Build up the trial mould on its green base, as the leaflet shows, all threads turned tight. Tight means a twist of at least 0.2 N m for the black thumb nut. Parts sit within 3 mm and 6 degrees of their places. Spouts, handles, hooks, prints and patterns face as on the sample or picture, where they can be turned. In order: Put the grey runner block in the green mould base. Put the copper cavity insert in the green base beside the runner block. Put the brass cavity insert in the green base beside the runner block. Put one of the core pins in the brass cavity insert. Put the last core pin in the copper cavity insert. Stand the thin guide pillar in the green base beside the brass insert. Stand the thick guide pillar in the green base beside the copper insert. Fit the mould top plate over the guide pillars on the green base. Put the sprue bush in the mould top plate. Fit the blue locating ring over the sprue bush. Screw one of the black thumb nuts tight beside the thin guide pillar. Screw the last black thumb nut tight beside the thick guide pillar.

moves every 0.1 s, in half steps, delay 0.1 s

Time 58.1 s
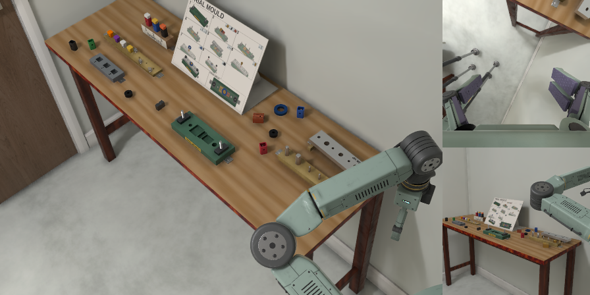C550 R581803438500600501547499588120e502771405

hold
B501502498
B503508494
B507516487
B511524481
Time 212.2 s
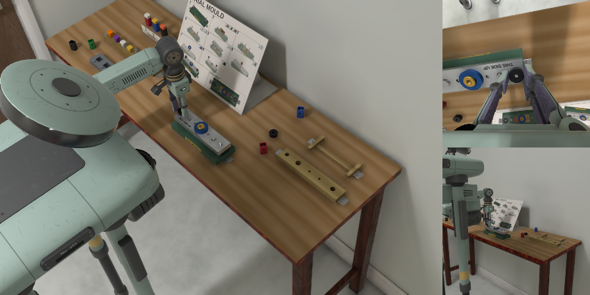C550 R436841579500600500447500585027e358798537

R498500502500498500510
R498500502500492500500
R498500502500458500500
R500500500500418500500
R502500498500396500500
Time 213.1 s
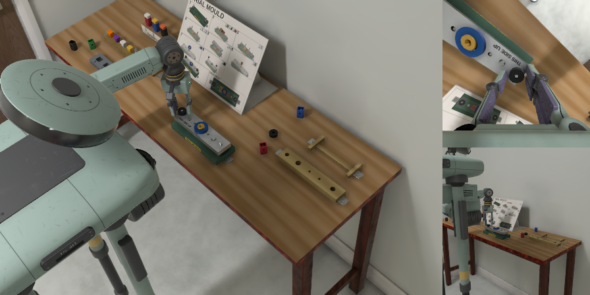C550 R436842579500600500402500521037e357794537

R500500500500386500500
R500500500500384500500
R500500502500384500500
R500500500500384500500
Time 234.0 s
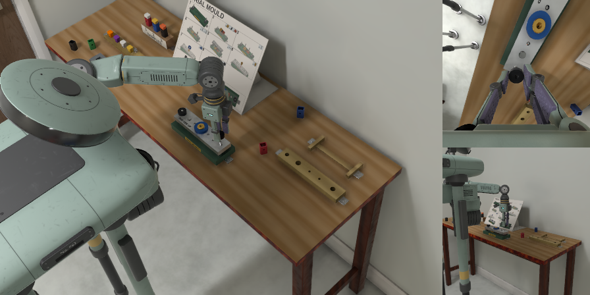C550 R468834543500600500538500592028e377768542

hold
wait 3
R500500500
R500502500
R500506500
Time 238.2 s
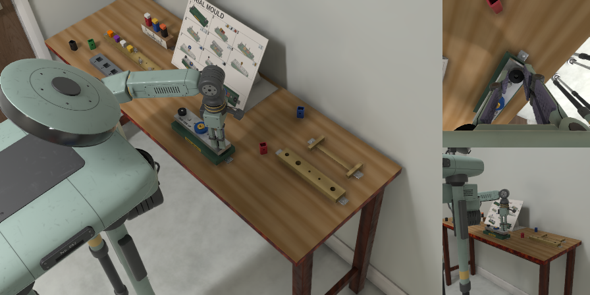C550 R468841543500600500462500408028e378793550

R500498500500618500500e504506502
R500498500500618500500e502490498
R500498500498616502500
R500498500500614502500e502500502
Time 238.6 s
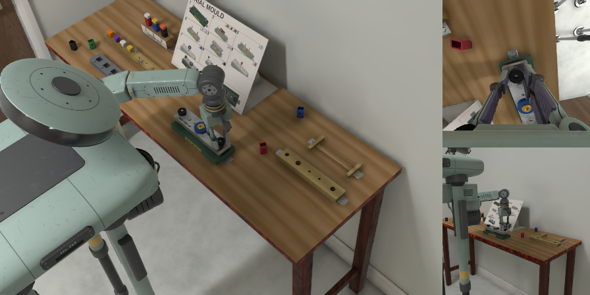C550 R468841543500600500406500467028e378793550

R500498500500616500500e498490498
R500498500500616500500
R500498500500616500500e504514504
R500498500500618500500e498492498
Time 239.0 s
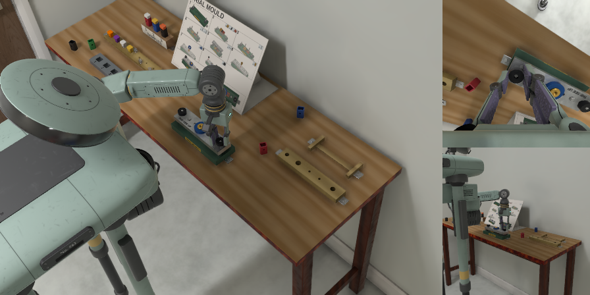C550 R468841543500600500412500547028e378793550

R500498500500616500500
R500498500500614500500e502508502
R500498500500596500500
R500498500500574500500
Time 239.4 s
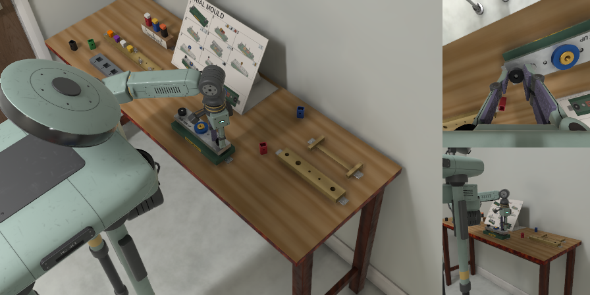C550 R468841543500600500474500597028e378794550

R500498500500542500500
hold
hold
hold
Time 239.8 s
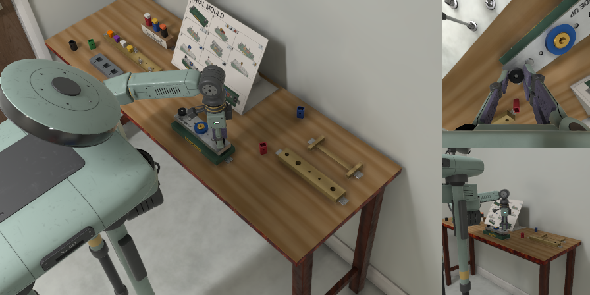C550 R468841543500600500499500600028e379796550

R500498500500500500510
R500498500500492500500
R500498500500458500500
R500498500500420500500
R500498500500396500500
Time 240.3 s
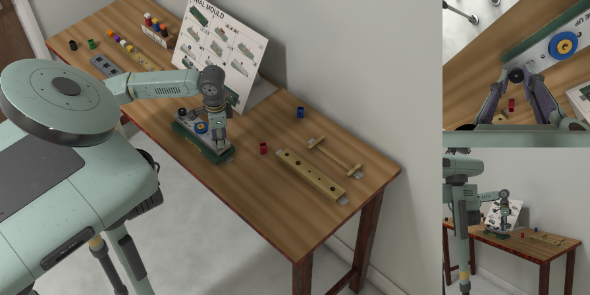C550 R468841543500600500479500598028e379795550

R500498500500386500500
R500500500500384500500
R500500500500384500500
R500500500500384500500
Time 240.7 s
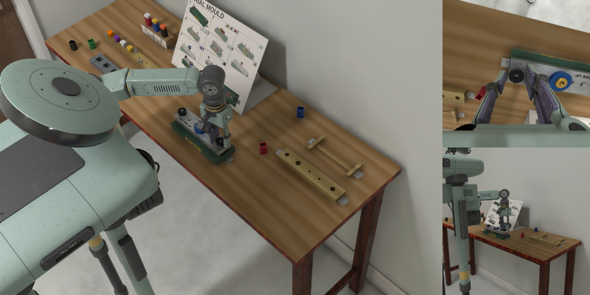C550 R468841543500600500415500552038e378789549

R500500500500386500500
R500500500500386500500e495456486
R498500500500386500500
R498500500500384500500
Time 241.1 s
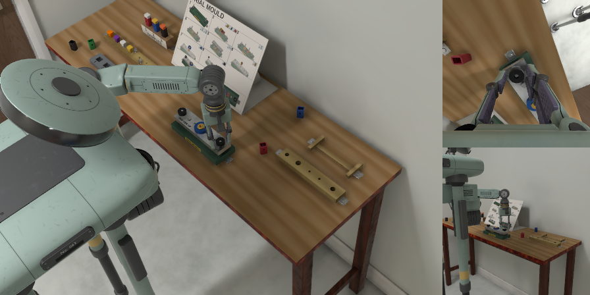C550 R468841543500600500402500482038e377781547

R500500500500386500500e499468488
R500500500500386500500e500494498
R500500500500386500500
R500500500502386500500e500504502
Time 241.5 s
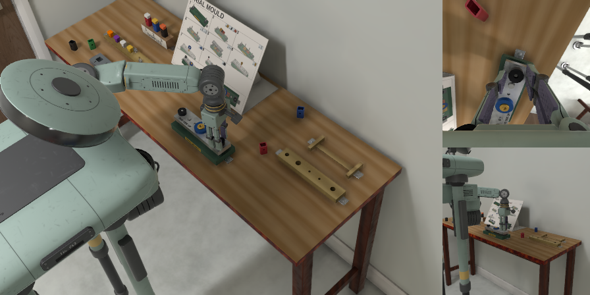C550 R467841543500600499456499410038e377775545

R500500500502384500500e500500500
R502500500500384500500e500516506
R500500500500384500500
R500500500500384500500e500502500
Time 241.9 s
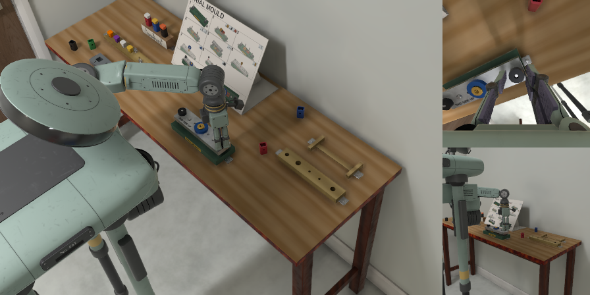C550 R468841543500600500537500407038e377775545

R500498500500386500500e498502500
R500500500500384500500e500500500
R500500500500384500500e502504502
R500500500500384500500
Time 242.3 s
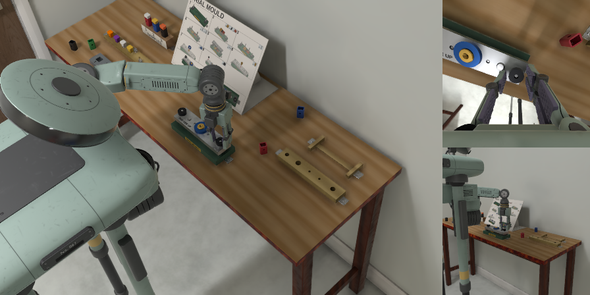C550 R467841543500600500593500464038e377775545

R500500500500384500500e500506502
R500500500500384500500e500496498
R500500500500386500500e498502500
R500500500500388502500e504500502
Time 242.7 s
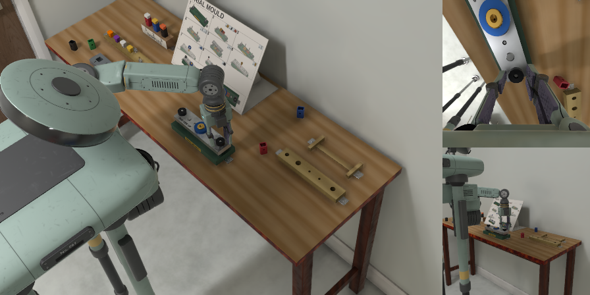C550 R468841543500600500589500546038e377775545

R500500500500402500500
R500500500500438500500
hold
R500500500500496500500
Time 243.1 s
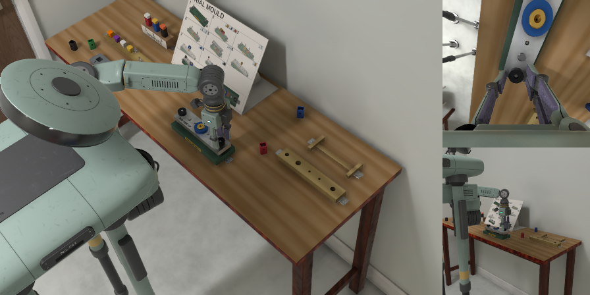C550 R467841543500600500551500586038e377773544

hold
R500500500500500500462
R500500500500502500500
hold
R500500500500504500500
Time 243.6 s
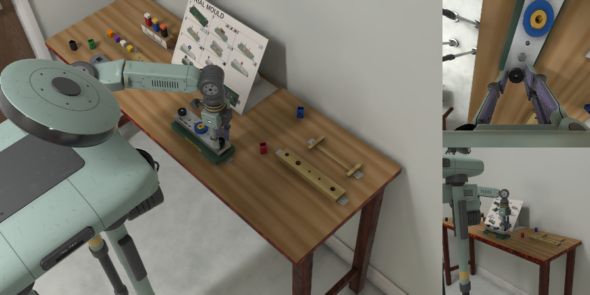C550 R467841543500600500549500587030e377773544

R502500500500512500500
R502500500500546500500
R500500502500580500500e497534512
R500500502500604500500
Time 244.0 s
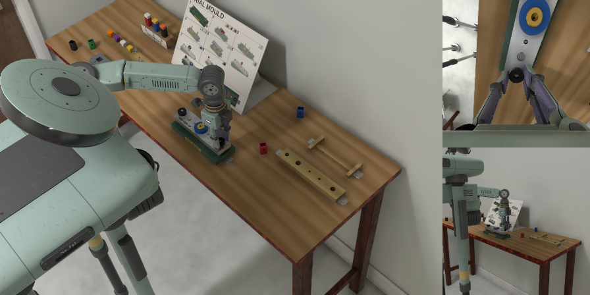C550 R467841543500600500561501579028e377774544

R500500502500614500500
R500500500500616498500
R502500500500616498500e501544512
R502500500500616500500
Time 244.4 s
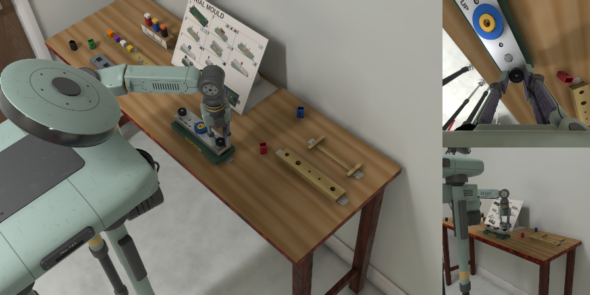C550 R467841543500600500597500523027e377782547

R502500500500614500500
R500500500500616500500
R500500500498614500500e505542510
R500500500498614500500e502528506
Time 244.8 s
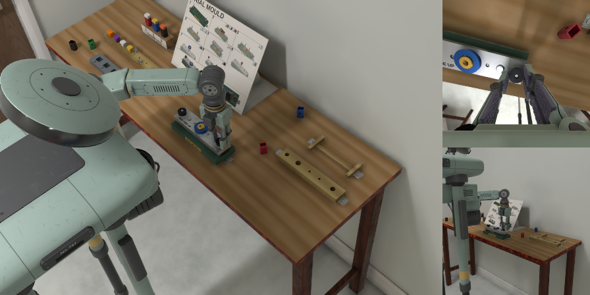C550 R467841543500600500582500443027e378790549

R500500500498614500500e502498500
R500500500498616500500
R500500500498616500500e500508502
R500500500498616500500e498492498
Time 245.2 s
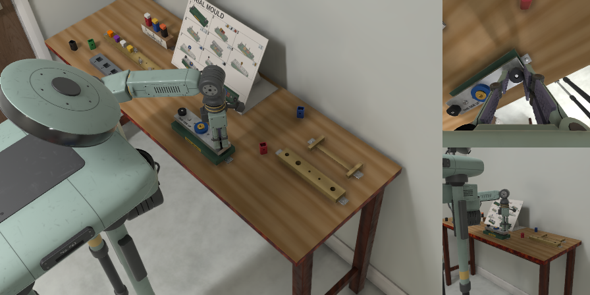C550 R468841543500600500514500401027e378793550

R500500500498616500500
R500500500498614500500
R500500500500614500500e500492498
R500500500500618500500
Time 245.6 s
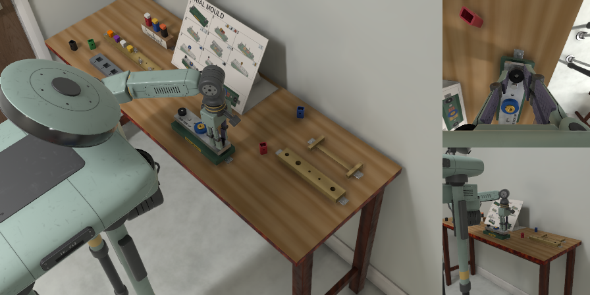C550 R468841543500600500429500430027e378794550

R500500500500616502500e500504502
R498500500500614502500e500494500
R498500500500614500500e500492498
R498500500500616500500
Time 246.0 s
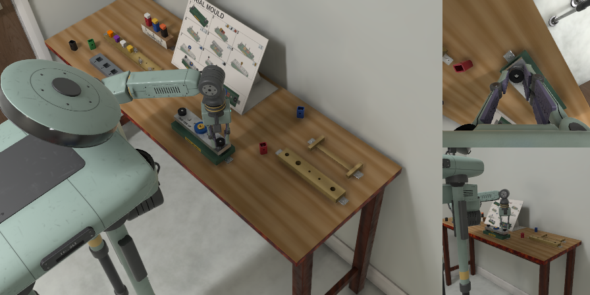C550 R468841543500600500400500506027e378793550

R500500500500616502500e502500502
R500500500500614500500e500488498
R500500502500614500500
R498500502500610500500
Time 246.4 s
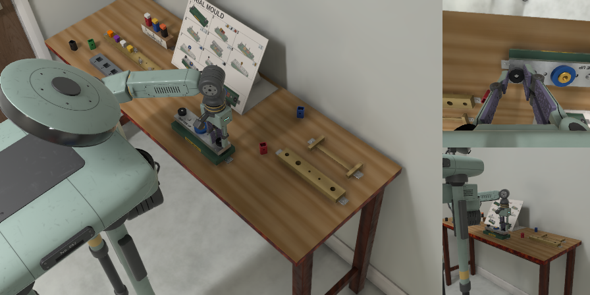C550 R468841543500600500430500572027e378793550

R500500502500596500500
R500500502500560500500
R500500502500522500500
hold
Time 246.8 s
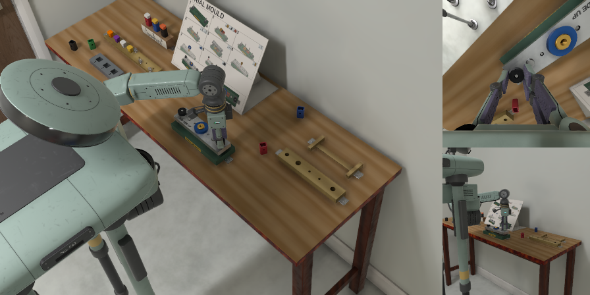C550 R468841543500600500498500600027e379797551

R500500502500500500500
hold
R500500502500498500510
hold
R500500502500490500500
